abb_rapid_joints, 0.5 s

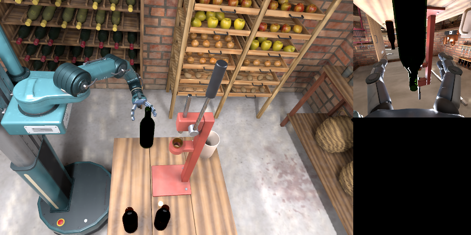R joints -7 -49 102 50 -49 97 69, 463 101 172, 25 -95 -21, 97 26 0, 99, tips 0 -57 123, 10 57 124, -10 57 124. Torso joints 930. Camera 434 -616 1091, 17 60 -78, 99 -10 13
MoveAbsJ [-6.6,-48.6,102.2,49.6,-48.6,96.6,68.8], vmax, fine, tool0;
g_MoveTo 99.3;
Set_thumb [0.0,-57.1,123.0];
Set_index [9.7,56.6,123.9];
Set_middle [-9.7,56.6,123.9];
Set_torso [929.8];

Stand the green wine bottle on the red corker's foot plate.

MoveAbsJ [0.6,-51.2,101.8,55.4,-52.6,91.6,71.6], vmax, fine, tool0;
g_MoveTo 91.4;
Set_thumb [0.0,-51.5,123.6];
Set_index [9.7,52.3,123.3];
Set_middle [-9.7,52.3,123.3];
